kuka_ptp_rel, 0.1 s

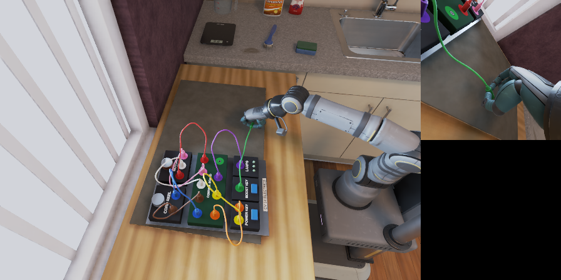R joints 96 -24 71 101 23 48 -19, 485 -86 956, -3 -21 -98, 98 -20 1, 2, tips 15 29 90, 15 49 92, 6 38 53. Torso joints 358. Base. Camera 548 506 1623, 9 -61 -79, -99 -14 -1

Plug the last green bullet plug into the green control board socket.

PTP_REL {A1 -0.15, A2 2.12, A3 -0.40, A4 -0.60, A5 1.99, A6 0.83, A7 -0.35}
GRIP(0.0)
